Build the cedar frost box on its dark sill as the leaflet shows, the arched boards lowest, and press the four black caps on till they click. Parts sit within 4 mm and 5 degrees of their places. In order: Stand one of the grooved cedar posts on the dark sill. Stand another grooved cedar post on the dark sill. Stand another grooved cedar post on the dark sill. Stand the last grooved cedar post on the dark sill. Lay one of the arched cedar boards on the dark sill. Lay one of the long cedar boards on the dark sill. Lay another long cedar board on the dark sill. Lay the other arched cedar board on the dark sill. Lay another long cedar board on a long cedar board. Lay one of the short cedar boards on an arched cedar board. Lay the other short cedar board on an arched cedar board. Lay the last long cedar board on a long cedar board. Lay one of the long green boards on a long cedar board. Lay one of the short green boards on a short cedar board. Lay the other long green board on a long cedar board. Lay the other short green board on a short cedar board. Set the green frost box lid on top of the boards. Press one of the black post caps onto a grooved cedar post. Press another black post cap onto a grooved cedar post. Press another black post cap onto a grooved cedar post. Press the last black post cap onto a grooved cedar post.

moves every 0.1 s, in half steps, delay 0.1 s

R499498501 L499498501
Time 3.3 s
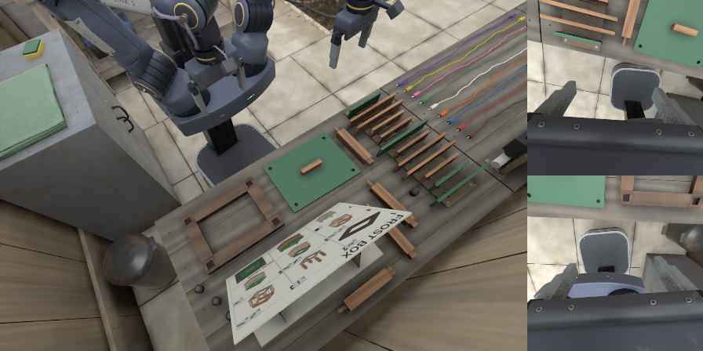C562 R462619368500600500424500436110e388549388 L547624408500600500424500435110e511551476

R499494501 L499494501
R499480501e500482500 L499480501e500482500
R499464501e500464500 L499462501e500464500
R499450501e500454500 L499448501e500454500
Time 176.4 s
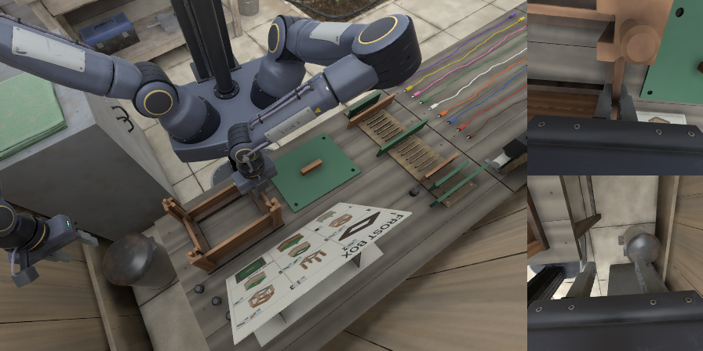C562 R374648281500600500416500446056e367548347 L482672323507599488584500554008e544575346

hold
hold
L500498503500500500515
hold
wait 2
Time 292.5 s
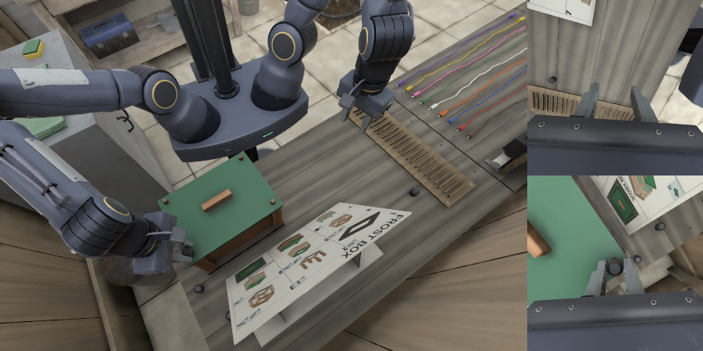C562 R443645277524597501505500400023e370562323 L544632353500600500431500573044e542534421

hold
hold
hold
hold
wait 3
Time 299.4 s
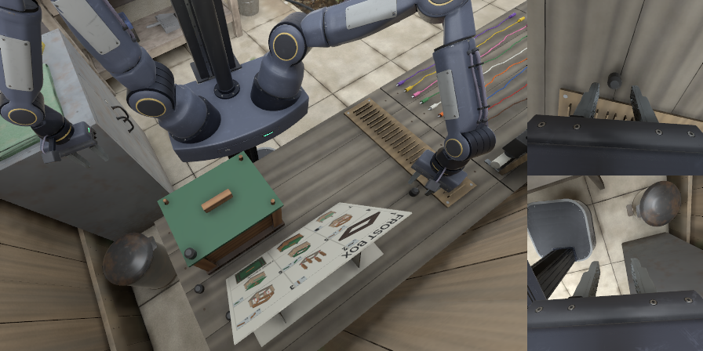C562 R364647344500600500408500461044e408528365 L601685331499600500431499573044e583578390

L499532501
L499514501
hold
hold
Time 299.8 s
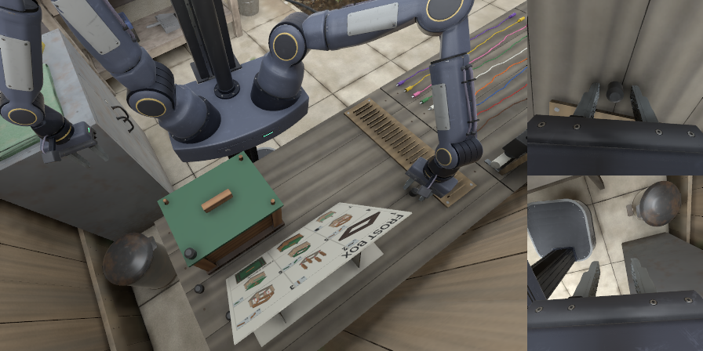C562 R364647344500600500408500461044e408528365 L601693330500600500432500573044e584583388

L499498501500500500460
L499498501500500500460
L499498501500500500460
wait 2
L500498503500500500468
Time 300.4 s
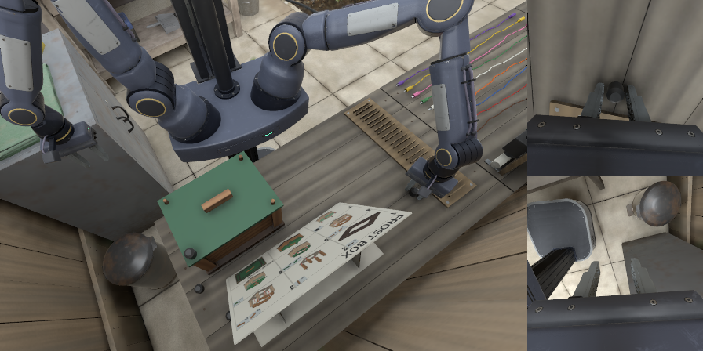C562 R364647344500600500408500461044e408528365 L601693330500600500432500573025e584583388

hold
hold
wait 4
L497482500e500494506
L492464500e495480510
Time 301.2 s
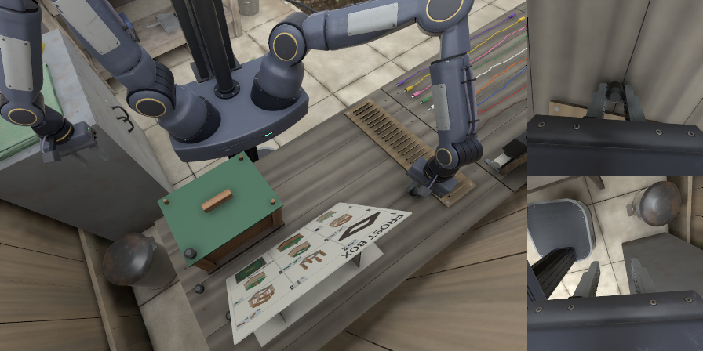C562 R364647344500600500408500461044e408528365 L601693331500600500432500573023e584583388

L479438497e487458512
L461420492e478444512
L440412487
L423416483
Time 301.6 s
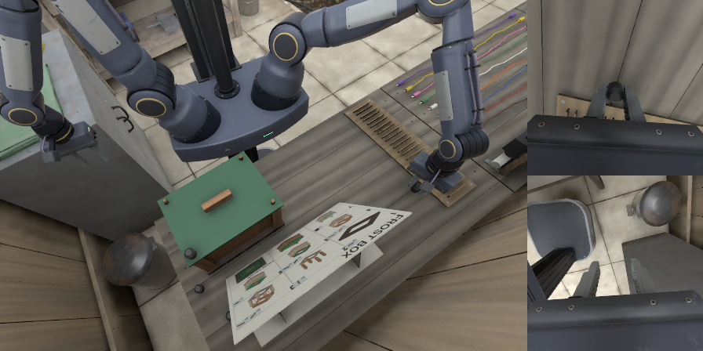C562 R364647344500600500408500461044e408528365 L597682330500600500432500573023e581576390

L413424481
L405428481
L402436481
L402440481
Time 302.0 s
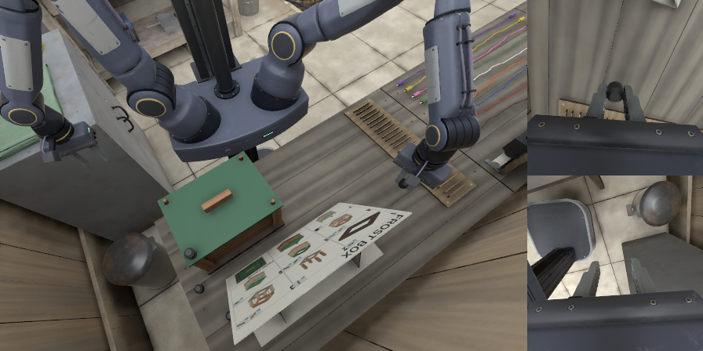C562 R364647344500600500408500461044e408528365 L580666326500600500432500573023e574563391

L401444479
L398446479e470472487
L398450479
L394450477
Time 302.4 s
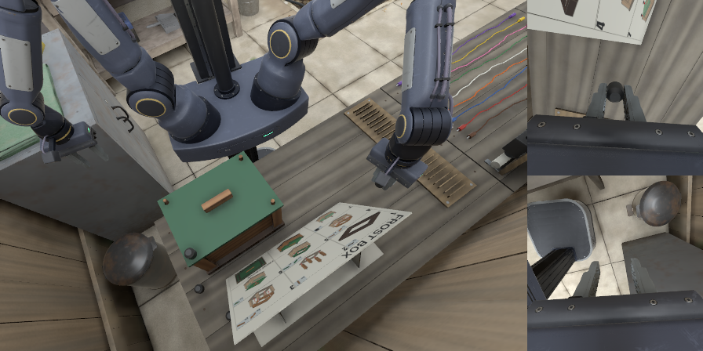C562 R364647344500600500408500461044e408528365 L559654322500600500432500573023e566555389

L393454480
L392454479
L392456479
L389458479
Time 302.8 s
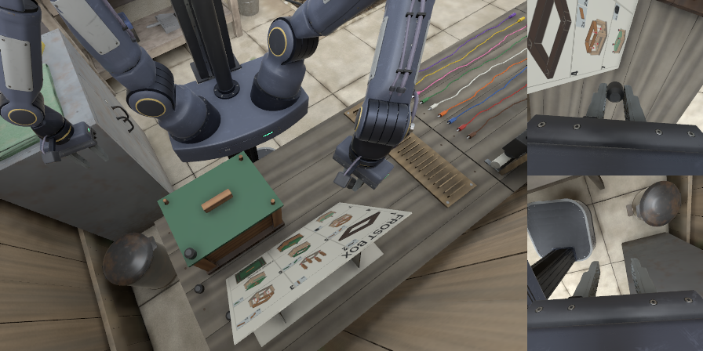C562 R364647344500600500408500461044e408528365 L537644317500600500432500573023e559550384

L392462479e467498460
L392464479
L393468480
L392472482
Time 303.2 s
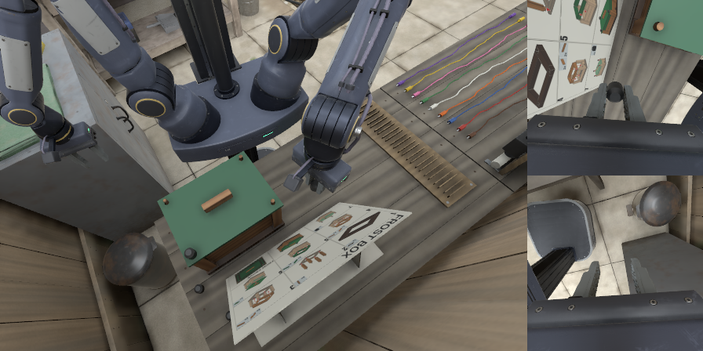C562 R364647344500600500408500461044e408528365 L514636313500600500432500573023e551549376

L402484484
L421496487
L452506492
L479510497
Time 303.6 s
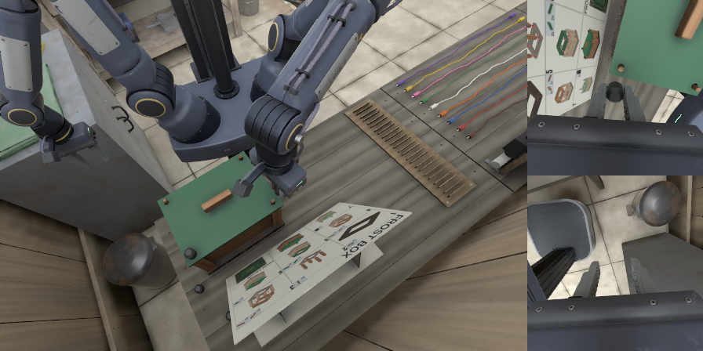C562 R364647344500600500408500461044e408528365 L494633309500600500432500573023e541549367

L493508501
hold
hold
hold
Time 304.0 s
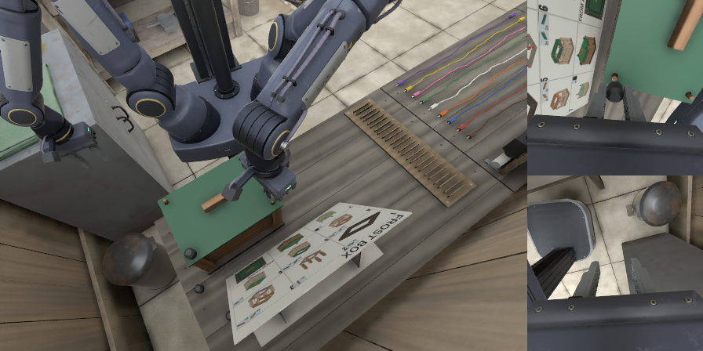C562 R364647344500600500408500461044e408528365 L491634308500600500432500573023e539550365

hold
hold
L503498503
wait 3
L501506501
L501516501
